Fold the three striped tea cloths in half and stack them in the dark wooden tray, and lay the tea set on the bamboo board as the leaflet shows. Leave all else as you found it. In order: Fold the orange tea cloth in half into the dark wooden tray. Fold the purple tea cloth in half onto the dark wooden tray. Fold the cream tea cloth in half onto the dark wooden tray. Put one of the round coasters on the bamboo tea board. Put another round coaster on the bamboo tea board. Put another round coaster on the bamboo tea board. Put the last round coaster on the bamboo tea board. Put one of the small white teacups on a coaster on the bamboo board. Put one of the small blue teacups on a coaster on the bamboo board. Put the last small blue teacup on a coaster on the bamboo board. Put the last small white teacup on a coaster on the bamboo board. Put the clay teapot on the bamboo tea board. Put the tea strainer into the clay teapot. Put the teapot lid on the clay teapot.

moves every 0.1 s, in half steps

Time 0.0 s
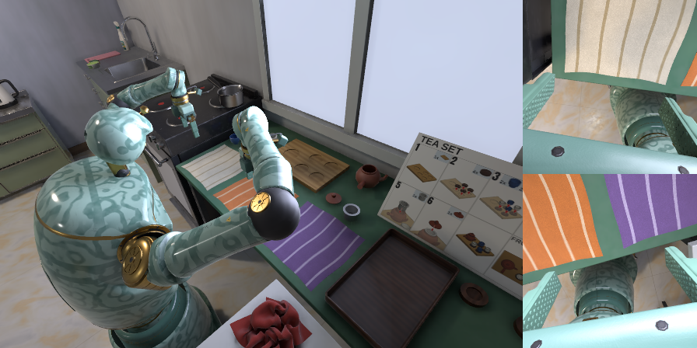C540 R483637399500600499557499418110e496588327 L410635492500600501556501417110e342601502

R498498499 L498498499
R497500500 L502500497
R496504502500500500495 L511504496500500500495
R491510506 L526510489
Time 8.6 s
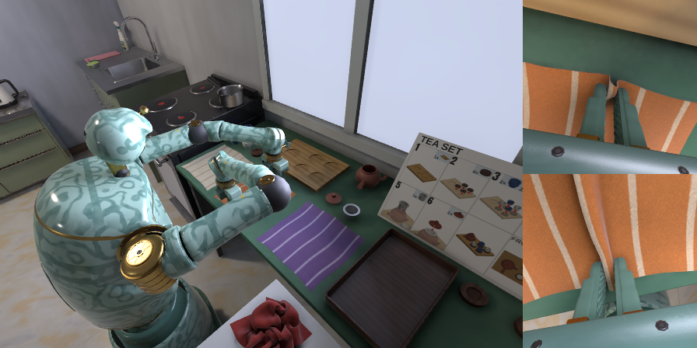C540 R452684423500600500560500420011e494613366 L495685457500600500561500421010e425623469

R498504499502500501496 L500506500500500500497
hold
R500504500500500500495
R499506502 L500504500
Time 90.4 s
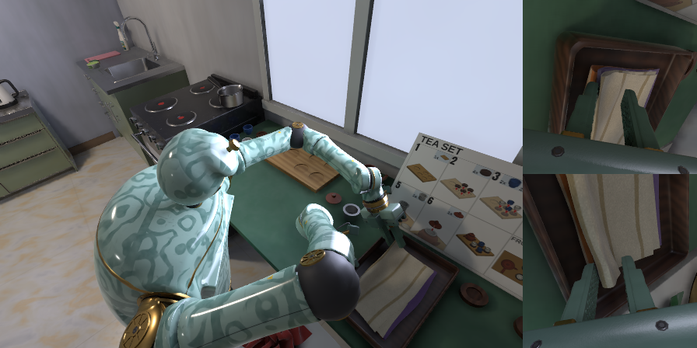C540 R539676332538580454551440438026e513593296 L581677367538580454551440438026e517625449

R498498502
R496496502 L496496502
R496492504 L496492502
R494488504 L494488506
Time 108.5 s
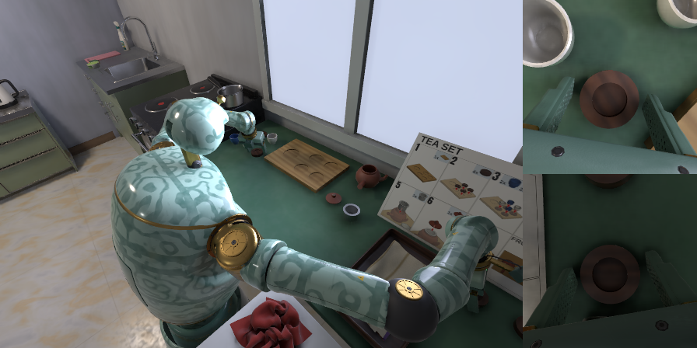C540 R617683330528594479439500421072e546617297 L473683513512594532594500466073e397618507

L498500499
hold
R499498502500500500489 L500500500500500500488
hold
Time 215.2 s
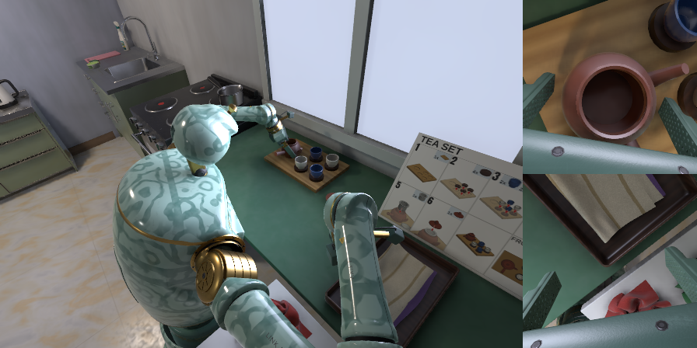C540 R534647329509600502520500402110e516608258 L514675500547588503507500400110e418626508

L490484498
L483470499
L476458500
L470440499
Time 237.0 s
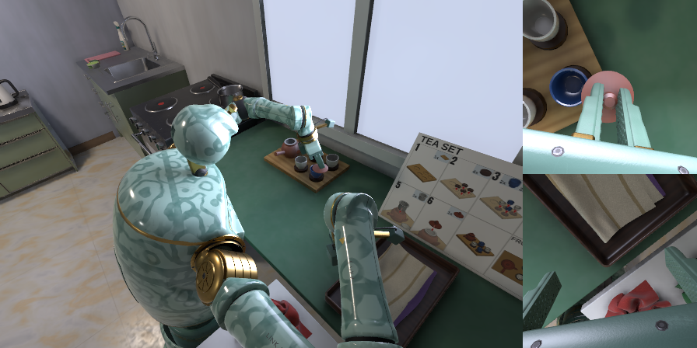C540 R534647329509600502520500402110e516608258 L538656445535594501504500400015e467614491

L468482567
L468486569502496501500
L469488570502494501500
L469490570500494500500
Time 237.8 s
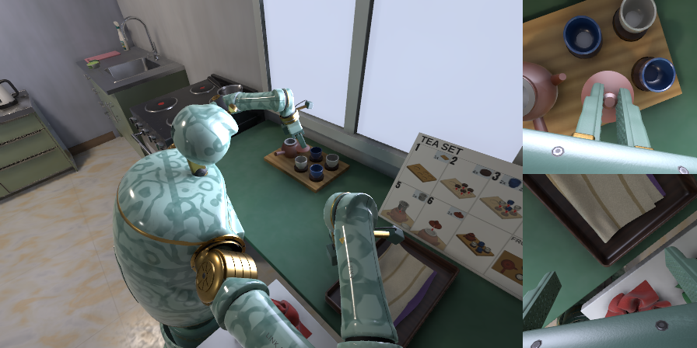C540 R534647329509600502520500402110e516608258 L524652475534594504511500401015e444615504

L471498570500496500500
L473498571500496500500
L474498569500496500500
L475498566502496501500
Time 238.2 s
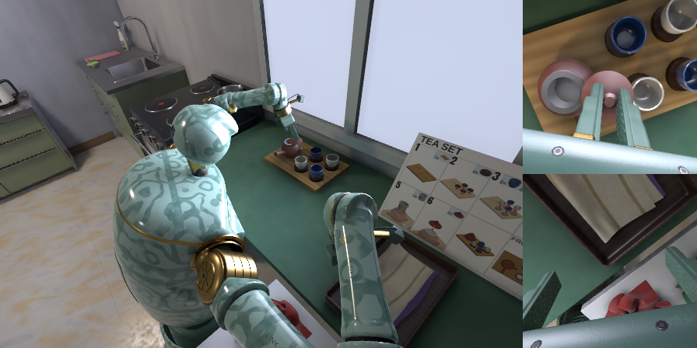C540 R534647329509600502520500402110e516608258 L519652490534594504513500401015e434617506

L478500560502496501500
L481510549500496500500
L487518538500496500500
L493518525
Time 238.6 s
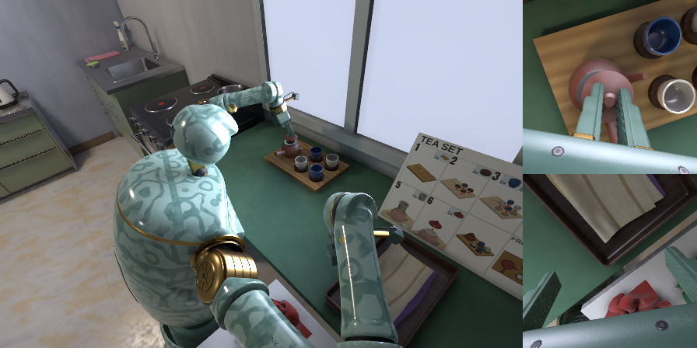C540 R534647329509600502520500402110e516608258 L515655499533594505516500401015e428619507

L494512517501498498500
hold
hold
hold
hold
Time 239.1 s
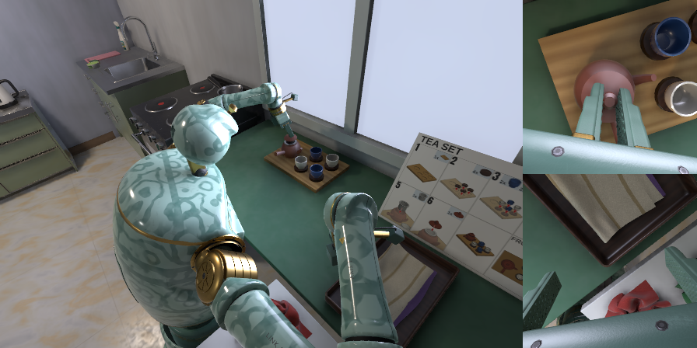C540 R534647329509600502520500402110e516608258 L515656501534594506517500401015e427620508

hold
L498500499
L498502499
L498504499
L498504499
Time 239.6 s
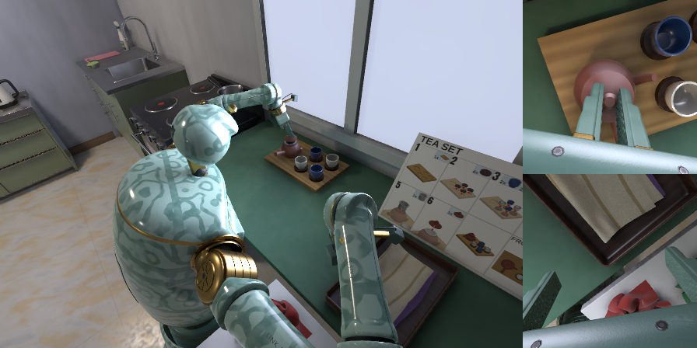C540 R534647329509600502520500402110e516608258 L515657501534594506517500401015e426620508

L498504499
L498504499
L498506499
hold
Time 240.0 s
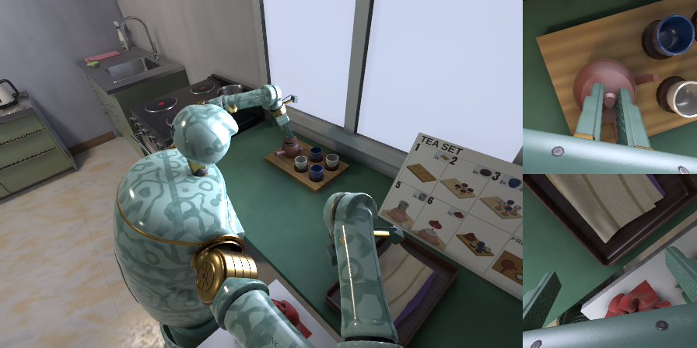C540 R534647329509600502520500402110e516608258 L514658501534594506517500401015e426621508

L500504500
L500504500
L498504499
L498504499
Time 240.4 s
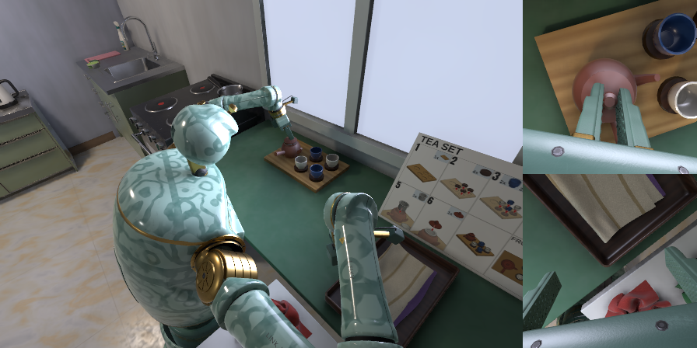C540 R534647329509600502520500402110e516608258 L514659501534594506517500401015e426621508

L500504500
L500504500
L498504499
L498504499
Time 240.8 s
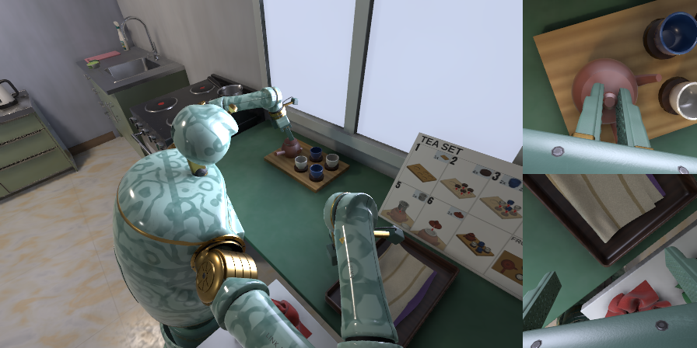C540 R534647329509600502520500402110e516608258 L514661501534594506516500401015e426622508

L498504499
L500506500
L500498500
hold
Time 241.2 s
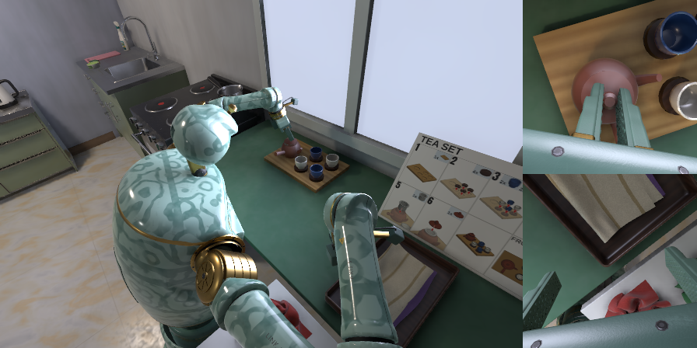C540 R534647329509600502520500402110e516608258 L515661501534594506516500401015e426622508

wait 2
L498498499
hold
L498500499500500500521
hold
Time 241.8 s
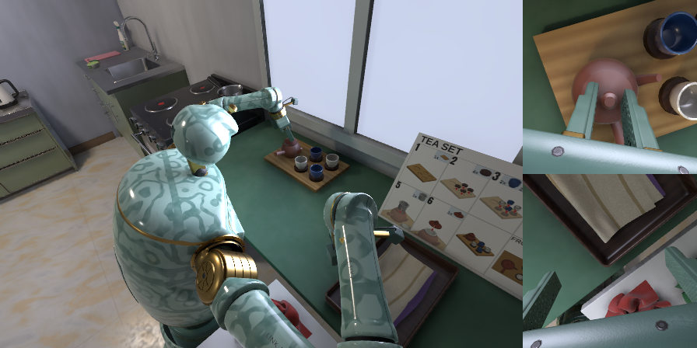C540 R534647329509600502520500402110e516608258 L514661501534594506516500401036e426622508

hold
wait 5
L497488501500500500503
L496474500500500500507
L490452498
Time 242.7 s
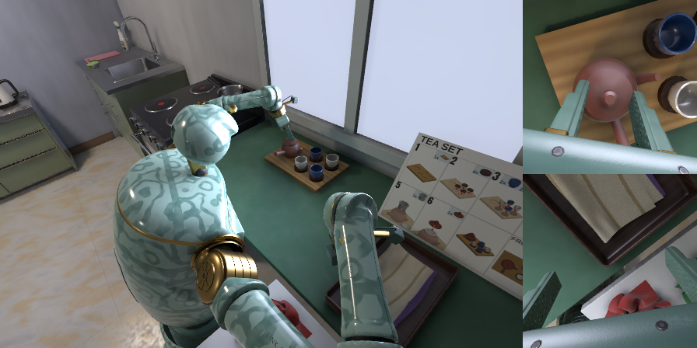C540 R534647329509600502520500402110e516608258 L514658501534594506517500401043e426621508

L482436496500500500514
L469438494501498503500
L457450493500496504518
L443460491499496506500
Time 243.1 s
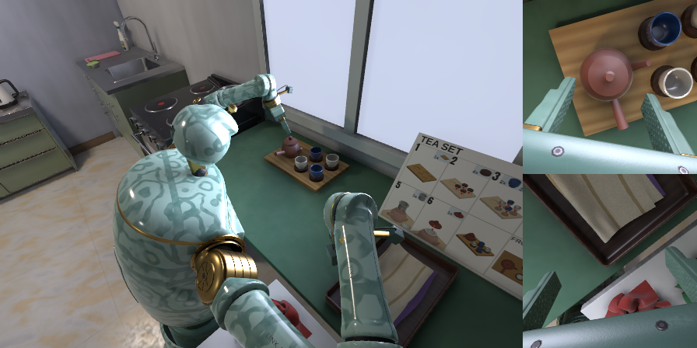C540 R534647329509600502520500402110e516608258 L508646500533594507518500402075e423617508

L427468490498494508518
L411476487498494508500
L399482483497494507513
L398488483497494507500
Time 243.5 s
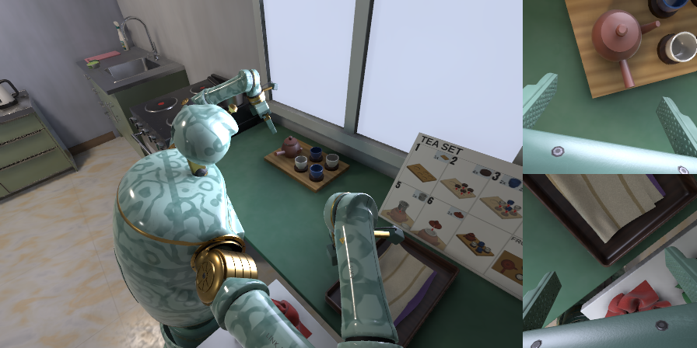C540 R534647329509600502520500402110e516608258 L491641497529596507522500403106e410616507

L408492485498494508504
L430496489
L457500493498498504500
L478502496
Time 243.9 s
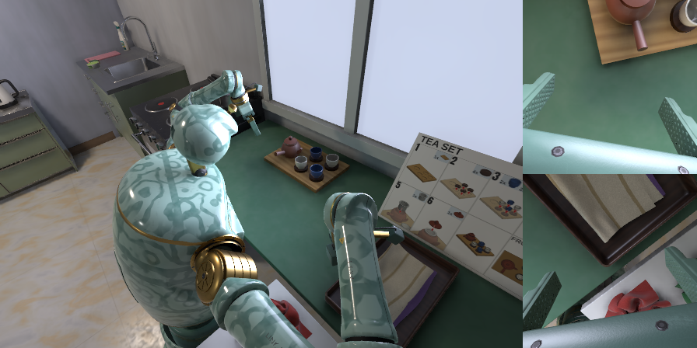C540 R534647329509600502520500402110e516608258 L476640494526596507525500403110e399619505

hold
hold
hold
hold
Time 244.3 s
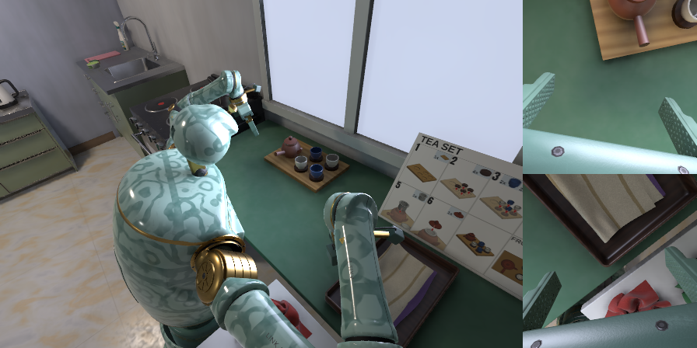C540 R534647329509600502520500402110e516608258 L475640494525597507525500403110e399619505

hold
hold
hold
hold
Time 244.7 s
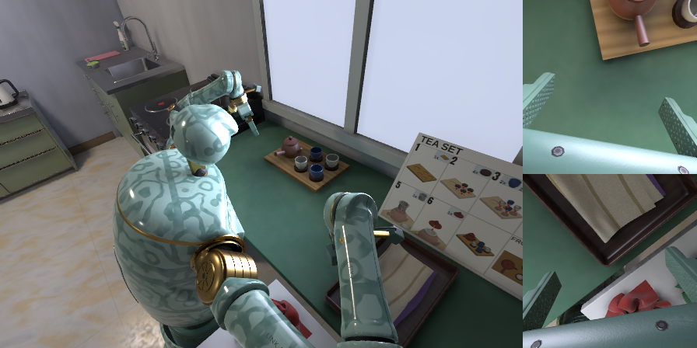C540 R534647329509600502520500402110e516608258 L475640494525597506526500403110e399619505

done
